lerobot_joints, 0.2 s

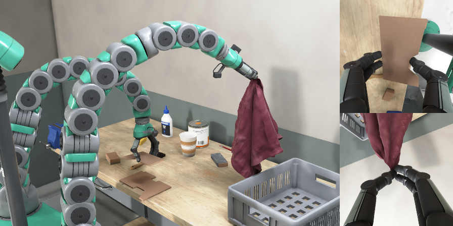R joints 27 3 -1 15 4 19 -86, 646 -490 502, 72 -33 -61, 47 88 8, 0, tips 0 -7 145, 12 5 146, -12 4 146. L joints -36 7 3 22 -5 24 30, 495 -73 132, 1 -2 -100, -100 8 -1, 57, tips 0 37 145, 12 -37 147, -12 -38 146. Camera -626 -1305 877, 68 66 -32, 68 -73 -4
{"right_j1.pos": 27.1, "right_j2.pos": 3.0, "right_j3.pos": -0.9, "right_j4.pos": 15.1, "right_j5.pos": 3.5, "right_j6.pos": 19.4, "right_j7.pos": -85.7, "right_grip.pos": 0, "right_thumb_x.pos": 0.0, "right_thumb_y.pos": -7.5, "right_thumb_z.pos": 145.1, "right_index_x.pos": 11.5, "right_index_y.pos": 5.0, "right_index_z.pos": 146.0, "right_middle_x.pos": -11.5, "right_middle_y.pos": 3.9, "right_middle_z.pos": 146.4, "left_j1.pos": -35.6, "left_j2.pos": 6.8, "left_j3.pos": 3.1, "left_j4.pos": 21.6, "left_j5.pos": -5.2, "left_j6.pos": 24.0, "left_j7.pos": 30.2, "left_grip.pos": 45, "left_thumb_x.pos": 0.0, "left_thumb_y.pos": 36.7, "left_thumb_z.pos": 145.3, "left_index_x.pos": 11.5, "left_index_y.pos": -37.4, "left_index_z.pos": 146.7, "left_middle_x.pos": -11.5, "left_middle_y.pos": -37.6, "left_middle_z.pos": 146.1}

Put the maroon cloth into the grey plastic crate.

{"right_j1.pos": 29.5, "right_j2.pos": 3.6, "right_j3.pos": -0.3, "right_j4.pos": 15.0, "right_j5.pos": 0.4, "right_j6.pos": 18.2, "right_j7.pos": -88.5, "right_grip.pos": 0, "right_thumb_x.pos": 0.0, "right_thumb_y.pos": 21.5, "right_thumb_z.pos": 126.6, "right_index_x.pos": 11.5, "right_index_y.pos": -16.8, "right_index_z.pos": 134.1, "right_middle_x.pos": -11.5, "right_middle_y.pos": -18.6, "right_middle_z.pos": 133.1, "left_j1.pos": -35.6, "left_j2.pos": 6.8, "left_j3.pos": 3.0, "left_j4.pos": 21.6, "left_j5.pos": -5.2, "left_j6.pos": 24.1, "left_j7.pos": 30.2, "left_grip.pos": 33, "left_thumb_x.pos": 0.0, "left_thumb_y.pos": 24.4, "left_thumb_z.pos": 143.4, "left_index_x.pos": 11.5, "left_index_y.pos": -27.0, "left_index_z.pos": 145.5, "left_middle_x.pos": -11.5, "left_middle_y.pos": -28.1, "left_middle_z.pos": 145.2}
